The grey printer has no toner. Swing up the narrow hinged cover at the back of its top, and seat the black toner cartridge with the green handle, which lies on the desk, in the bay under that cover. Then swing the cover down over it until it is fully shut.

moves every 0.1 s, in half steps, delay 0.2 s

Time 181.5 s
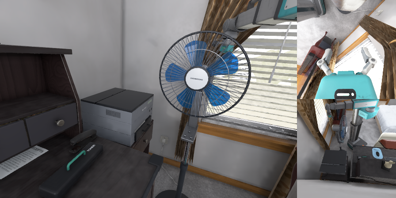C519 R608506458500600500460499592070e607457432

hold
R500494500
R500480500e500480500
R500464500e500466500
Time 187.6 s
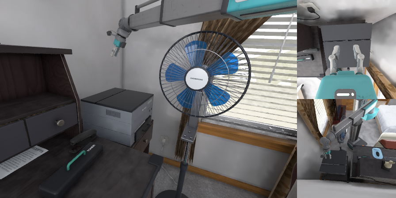C519 R442507491459590516536500593034e477462462

R500556500e498544502
R500556500e498544502
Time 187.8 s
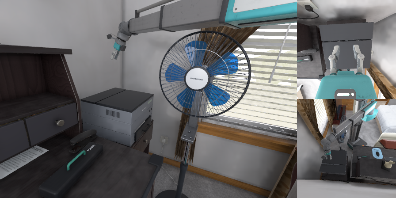C519 R442514491459590516536500593034e477470462

R500556500e498544502
R500556500e498544502
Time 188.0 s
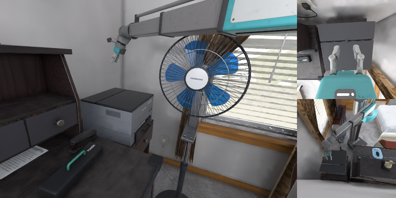C519 R442517491459590516536500593034e477472462

R500556500e498544502
R500556500e500544502
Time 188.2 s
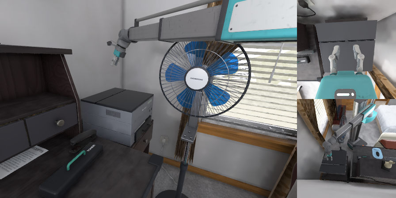C519 R442524491459590516536500593034e477480462

R500556500e500544502
R500554500e500544502
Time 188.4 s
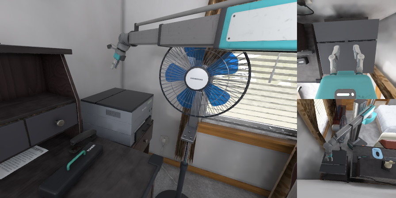C519 R442529491459590516536500593034e477485462

R500554500e500544500
R500556500e498544502
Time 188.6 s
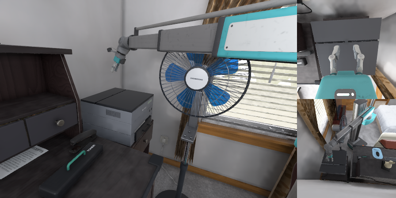C519 R442532491459590516536500593034e477487462

R500554500e500544502
R500556500e498544502
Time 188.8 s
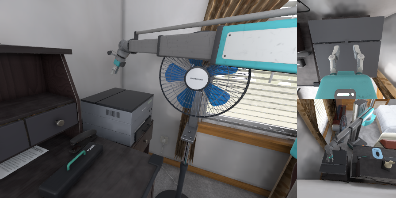C519 R442539491459590516536500593034e477495462

R500554500e500544502
R500554500e500544502
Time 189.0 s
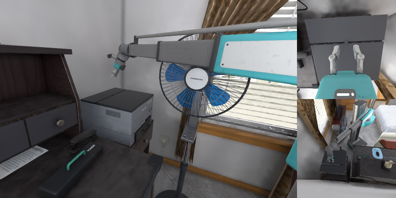C519 R442542491459590516536500593034e477497462

R500554500e500544500
R500554498e500544500
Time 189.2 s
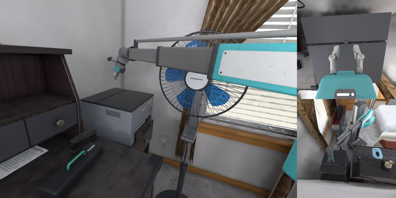C519 R442547491459590516536500593034e477502463

R500550500e500544500
R500542500e504544500
